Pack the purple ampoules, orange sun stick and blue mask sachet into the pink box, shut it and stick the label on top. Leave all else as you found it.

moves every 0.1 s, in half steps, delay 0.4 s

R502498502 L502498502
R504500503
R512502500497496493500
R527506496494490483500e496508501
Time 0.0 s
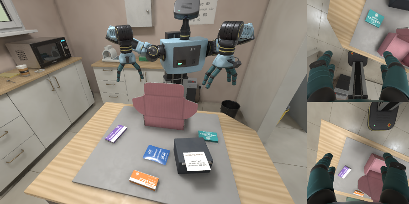C533 R466575434500600500599500517112t519434631i519566631m481566631r481434631e437530505 L576574403500600500401500483112t519566631i519434631m481434631r481566631e624532462

R546510491489482468500e491518503
R567510484485474455500e489522504
R588504477476468442500e483536506
R610494470466464428500e481546503
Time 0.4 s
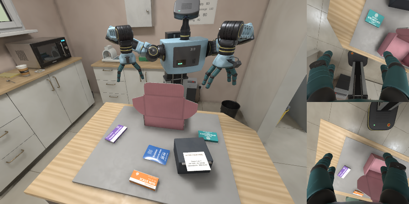C533 R468575434504600499598497519112t519434631i519566631m481566631r481434631e436531505 L576574403500600500401500483112t519566631i519434631m481434631r481566631e623532462

R627476465456464416500e479554503
R636450456445466407500e480560499
R637422448436474401500e481564493
R629394439429486396500
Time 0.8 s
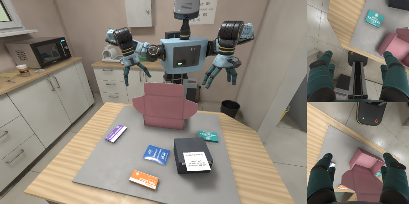C533 R481577430534594491589472537112t519434631i519566631m481566631r481434631e434535505 L576574403500600500401500483112t519566631i519434631m481434631r481566631e623532462

R610376430426502398500
R583370420430520402500
R552380409440540412500
R530412397456558429500
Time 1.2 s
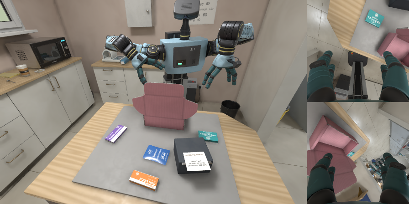C533 R505565421579556475557448564112t519434631i519566631m481566631r481434631e431546504 L576574403500600500401500483112t519566631i519434631m481434631r481566631e623532462

R514460391477570452500
R510520394499576480500
R515582411523574512500
R521640440542564545500
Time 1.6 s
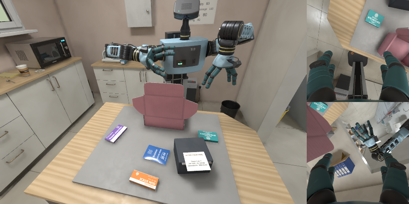C533 R516544406587498451541449575112t519434631i519566631m481566631r481434631e430555498 L576574403500600500401500483112t519566631i519434631m481434631r481566631e623532462

R513656478549552576500e518496432 L503500505e498502500
R486602502534548596500e521482444
R500500490498500498500t502490496 L501502494
Rt503489496
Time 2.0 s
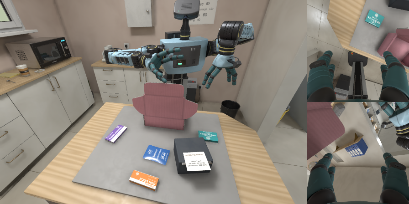C533 R518551388560498420567446551112t517438633i519566631m481566631r481434631e431560487 L576574403500600500401500483112t519566631i519434631m481434631r481566631e623532462

R498500490501500496500t503487495
Rt504488495
Rt504489495
R496494501t504489495
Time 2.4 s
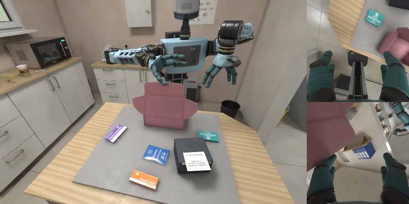C533 R519552389558503419572451549110t516440633i519566631m481566631r481434631e432560485 L576574403500600500402500483112t519566631i519434631m481434631r481566631e623532462

R494474499t504491496
R488452496503504494500t503492496 L498500500
R474438496509510491500t502497499
R454444495520520489500t499505502
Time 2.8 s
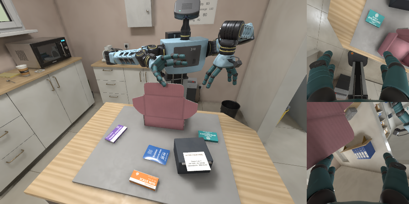C533 R519551388558503419571450549112t518434631i519566631m481566631r481434631e432560485 L577574403500600500401500483112t519566631i519434631m481434631r481566631e623532462

R415466489537538481500t498507503
R378490479552552476500
R353504472561564469500t498503502
R343512468566568467500t499501501
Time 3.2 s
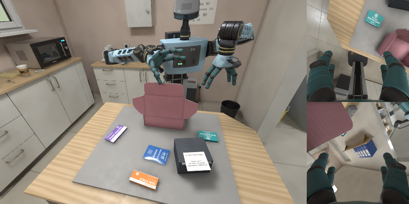C533 R514543387554505416572445543112t521428628i519566631m481566631r481434631e432559485 L576574403500600500401500483112t519566631i519434631m481434631r481566631e623532462

R345516468568570468500
R353522472570570468500
R366534476570570468500
R380546478570572468500e532492424
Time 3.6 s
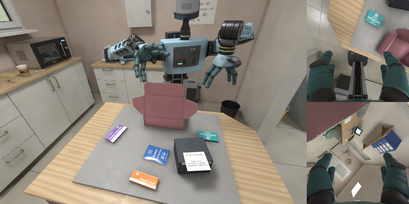C533 R491543382528527408568427499112t519434631i519566631m481566631r481434631e431558487 L576574403500600500401500483112t519566631i519434631m481434631r481566631e623532462

R395560482570572468500e536492421
R413574487570572468500
R432592494570572468500
R448608496569572470500
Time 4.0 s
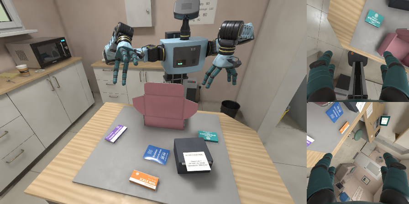C533 R467549377502560420543427446112t519434631i519566631m481566631r481434631e434558477 L576574403500600500401500483112t519566631i519434631m481434631r481566631e623532462

R463622503569572470500
R471632504569570472500
R479642507565566471500
R483646507556556476500
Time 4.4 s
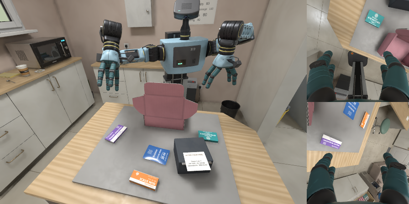C533 R454564376491588453501452412112t519434631i519566631m481566631r481434631e441557465 L576574403500600500401500483112t519566631i519434631m481434631r481566631e624532462

R489638506537538485500
R495616505
R499572506
R499532506500502500500
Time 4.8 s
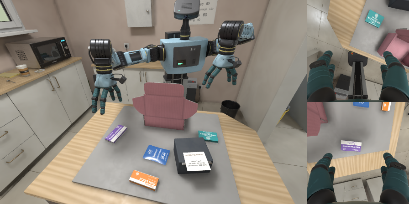C533 R449587377497600492461492408112t519434631i519566631m481566631r481434631e450559454 L576574403500600500401500483112t519566631i519434631m481434631r481566631e624532462

R501506504
hold
hold
hold
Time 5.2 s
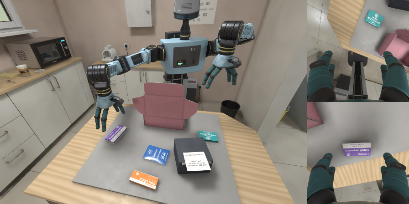C533 R448603378499600501453500412112t519434631i519566631m481566631r481434631e452564453 L576574403500600500401500483112t519566631i519434631m481434631r481566631e624531462

hold
hold
R503496507
hold
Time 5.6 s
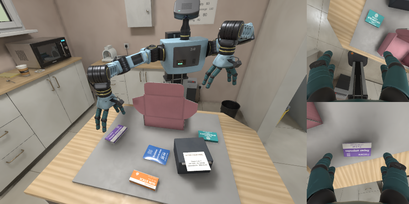C533 R449603377500600501453500412112t519434631i519566631m481566631r481434631e452564453 L576574403500600500401500483112t519566631i519434631m481434631r481566631e624532462

hold
hold
hold
Rt500498499i500503499m500503499r500497499
Rt500489495i500511495m500511495r500489495
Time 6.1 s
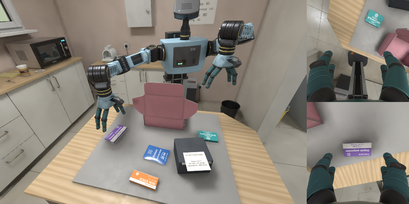C533 R449603378500600500453500412112t519434631i519566631m481566631r481434631e451564453 L576574403500600500401500483112t519566631i519434631m481434631r481566631e624532462

Rt500479488i500521488m500521488r500479488
Rt500476484i500525484m500525484r500475484
Rt500482486i500520485m500520485r500480485
hold
Ri500505495m500505495r500495495
hold
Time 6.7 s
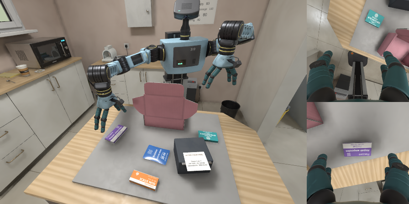C533 R449603378500600500453500412112t519415621i519583622m481583622r481417622e451564453 L576574403500600500401500483112t519566631i519434631m481434631r481566631e624532462

Rt500501500i500498501m500498501r500502501
R503518505t500513508i500487508m500487508r500513508e498498500
R503544505t500513508e495508505
R503572505t500513508i500487508m500487508r500513508e495522507
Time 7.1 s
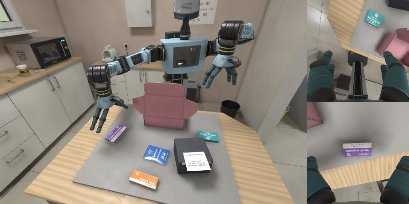C533 R449603378500600500453500412112t519408615i519594613m481594613r481406613e451564453 L576574403500600500401500483112t519566631i519434631m481434631r481566631e624532462

R503586505t500505503i500489507m500489507r500511507
R503580505t500505504i500495504m500495504r500505504
R503566505t500504503i500495504m500495504r500505504
R503550505t500505503i500495503m500495503r500505503
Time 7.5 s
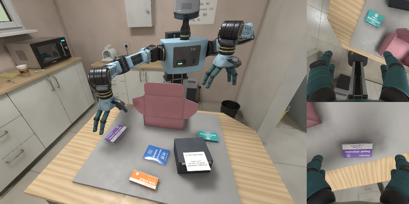C533 R449609378499600501453500412112t519421623i519582621m481582621r481418621e450565454 L576574403500600500401500483112t519566631i519434631m481434631r481566631e624532462

R503542505t500504503i500494504m500494504r500506504
R502530502t500504502i500494503m500494503r500506503
R502516502t500502501i500498501m500498501r500502501
Ri500499501m500499501r500501501
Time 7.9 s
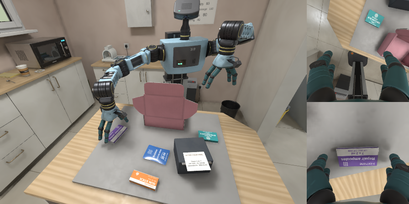C533 R449621378500600501453500412112t519427627i519575626m481575626r481425626e450570455 L576574403500600500401500483112t519566631i519434631m481434631r481566631e624532462

Rt500503501i500498501m500498501r500502501
Rt500512502i500488503m500488503r500512503
Rt500511502i500487502m500487502r500513502
Ri500490502m500490502r500510502
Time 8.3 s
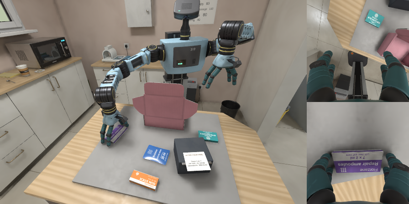C533 R449625378500600501453500412112t519430629i519571628m481571628r481429628e450571455 L576574403500600500401500483112t519566631i519434631m481434631r481566631e624532462

Rt500502501i500498501m500497501r500502501
Rt500508502i500490503m500490503r500509503
Rt500514503i500481504m500481504r500518504
Rt500517503i500476504m500475505r500523504
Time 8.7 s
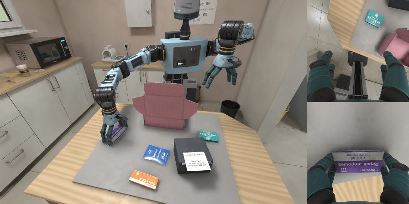C533 R449625378500600500453500412108t519438630i519563630m481563630r481438630e450571455 L576574403500600500401500483112t519566631i519434631m481434631r481566631e624532462

hold
Rt500516503i500477504
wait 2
R501474504
R501448504500496500500
R498414514498480502500
R494396523496458501500
R488382537492432501500
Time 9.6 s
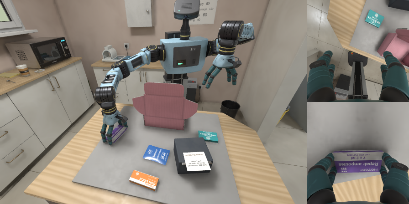C533 R449625378500600500453500412104t519441631i519561631m481561631r481441632e450571455 L576574403500600500401500483112t519566631i519434631m481434631r481566631e624532462

R485380548490412500500
R493376560490402502500
R507376572488400502500
R541384587488410500500
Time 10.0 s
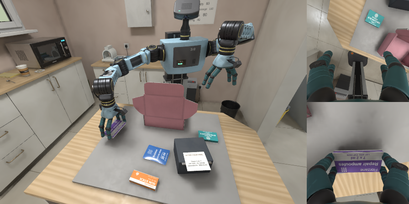C533 R449612380499600499466498406104t519441631i519561631m481561631r481441632e446567458 L576574403500600500401500483112t519566631i519434631m481434631r481566631e624532462

R576396600488428498500
R611418610490452499500
R631440609492470497500
R649468599496476497500e493490519
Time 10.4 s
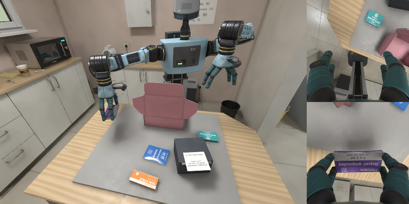C533 R448591389501600491520491403104t519441631i519561631m481561631r481441632e439562468 L576574403500600500401500483112t519566631i519434631m481434631r481566631e624532462

R659492583500472500500e505496491
R664522553503454505500e524502451
R663552521507436509500e543514417 L502500502
R652580483510418512500e562524396
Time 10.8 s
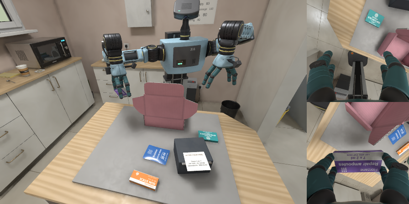C533 R465578406504599484547484413104t519441631i519561631m481561631r481441632e435559477 L576574403500600500401500483112t519566631i519434631m481434631r481566631e623532462

R640598456512408516500
R619598447512412516500
R598586454510424514500
R565556471505450509500
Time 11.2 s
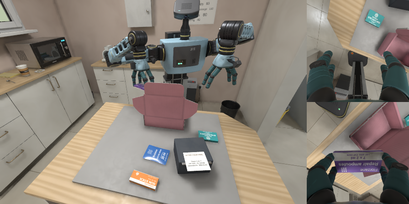C533 R492582414503599486569488429104t519441631i519561631m481561631r481441632e440561466 L576574403500600500401500483112t519566631i519434631m481434631r481566631e623532462

R534530489
R512510498498490500500
hold
hold
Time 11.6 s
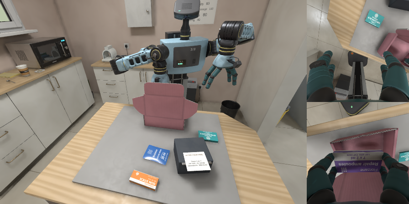C533 R511598406499600495595499468104t519441631i519561631m481561631r481441632e453566451 L576574403500600500401500483112t519566631i519434631m481434631r481566631e623532462

R502498502
R500512500
R499538494
R499566492
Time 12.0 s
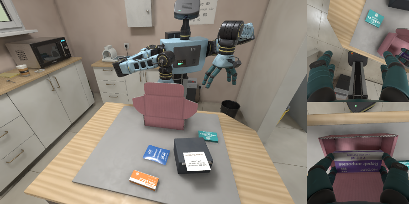C533 R513600405499600494597500476104t519441631i519561631m481561631r481441632e454566451 L576574403500600500401500483112t519566631i519434631m481434631r481566631e623532462

R501586494
R500588500
R502578502
R501562504
